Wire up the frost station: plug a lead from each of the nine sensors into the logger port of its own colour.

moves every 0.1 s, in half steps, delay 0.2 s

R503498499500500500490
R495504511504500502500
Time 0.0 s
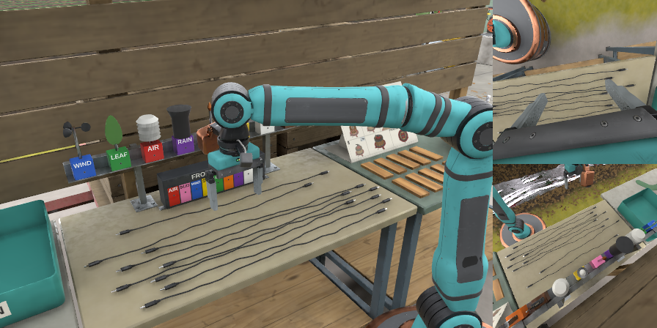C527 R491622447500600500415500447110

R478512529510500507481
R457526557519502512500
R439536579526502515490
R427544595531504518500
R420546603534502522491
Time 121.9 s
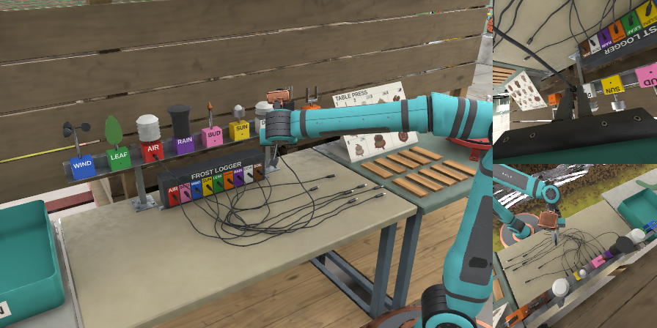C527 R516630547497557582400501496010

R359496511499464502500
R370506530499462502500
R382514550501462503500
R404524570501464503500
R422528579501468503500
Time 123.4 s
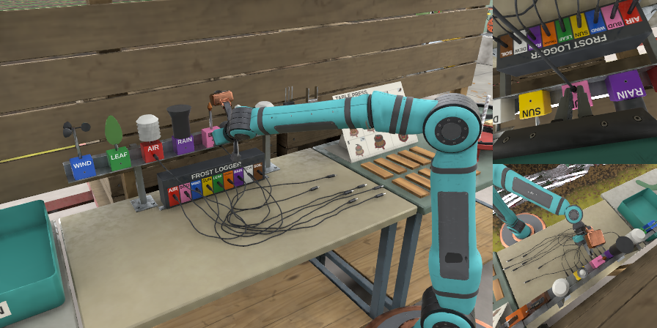C527 R473635565461558572412500452010

hold
hold
hold
R501498503
R499498506
R495498513
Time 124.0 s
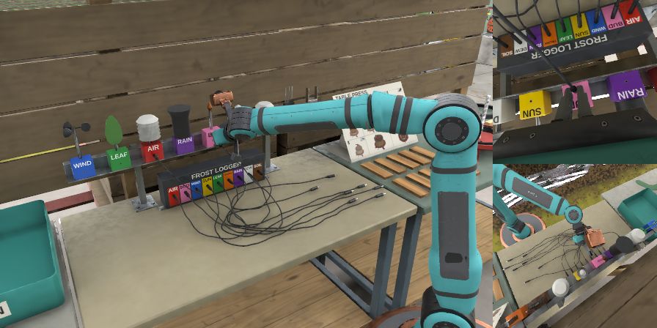C527 R473636565461558572412500452010

R494496517
R491496522
R490496524502500501500
R490498524
R491500522
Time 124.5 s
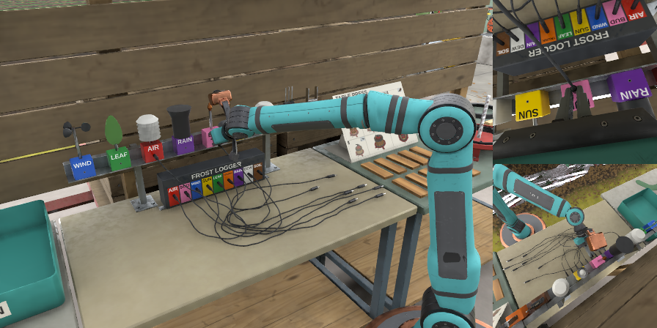C527 R471636569461558572412500452009

R491500522
hold
R498500504
R501498498
R502498496
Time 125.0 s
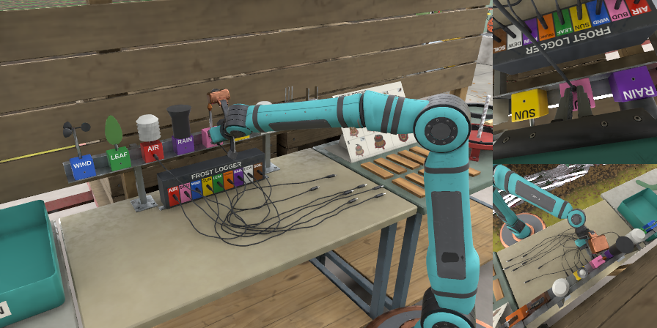C527 R471636571461558572412500453010

hold
hold
R503496499500500500500
hold
hold
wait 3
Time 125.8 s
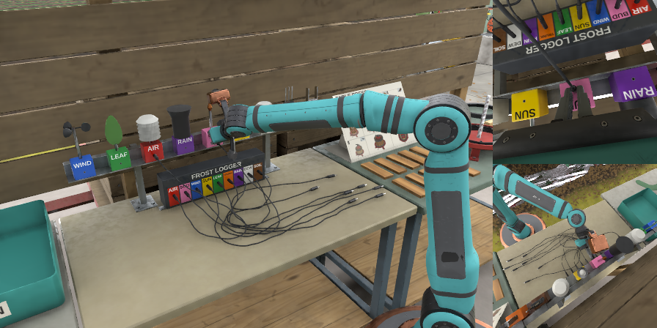C527 R471636571461558572412500453010

hold
hold
R503496499500500500514
hold
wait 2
R507494495
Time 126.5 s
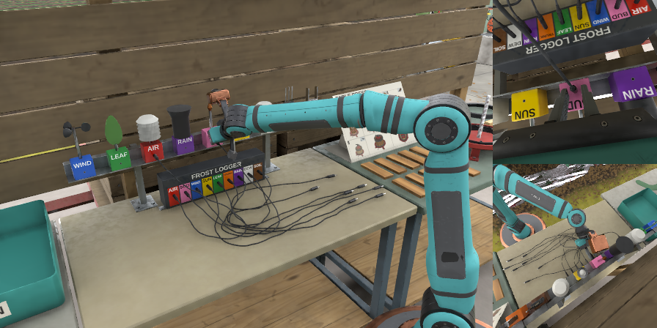C527 R471635570462558572412500453024

R515486479502506501500
R530474459502514501500
R549462435502526501500
R569454423500536500500
R590460429500542500500
R608474447500546500500
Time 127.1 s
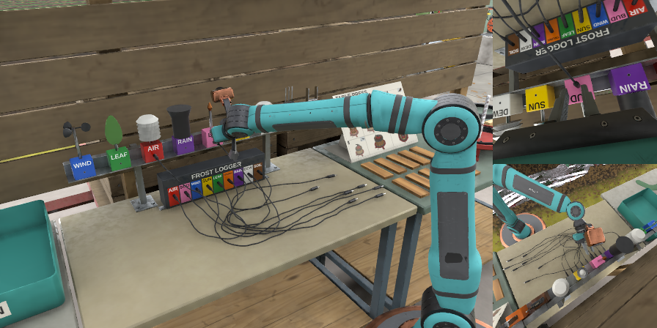C527 R478631561470557577407500464024

R622492472500548500500
R632506491498548499500
R636514502498548499500
R640518507498548499500
R640518507500548500500
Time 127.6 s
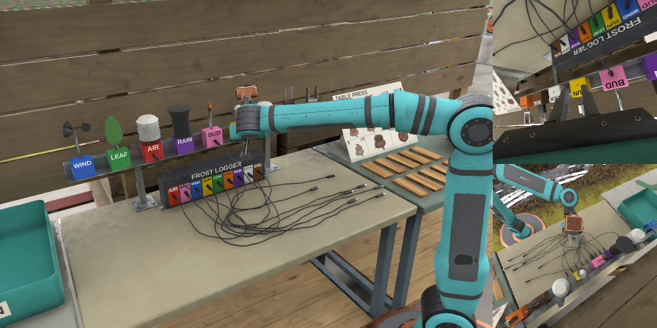C527 R503629555497557582400500497024

R640518507500548500500
R641520505499548497500
R640522504499550497500
R642524503499550497500
R642528503500548500500
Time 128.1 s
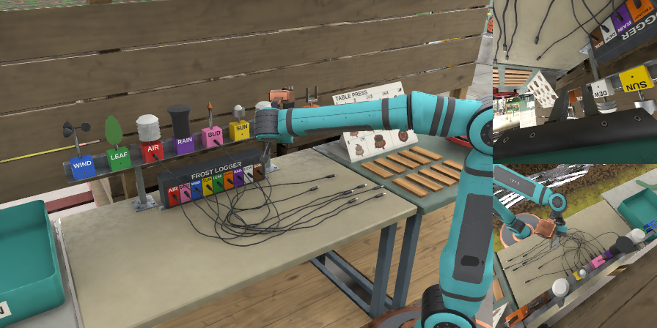C527 R532633556526557578405500532024

R645534502500546500500
R643540501498546499500
R640546499498544499500
R635550499498542499500
R634556497498538499500
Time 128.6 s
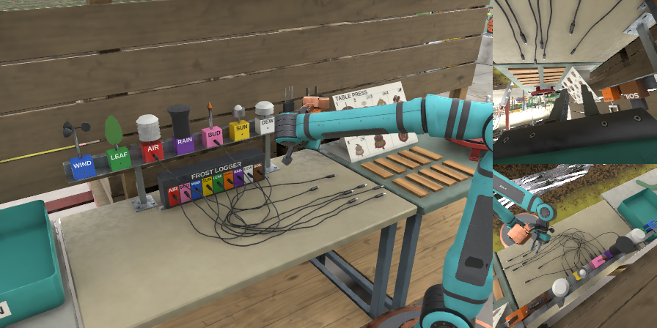C527 R562641557550557565421499561024

R630562497499536497500
R626568495501534498500
R621574497500532500500
R617580495500528500500
R613584495498524499500
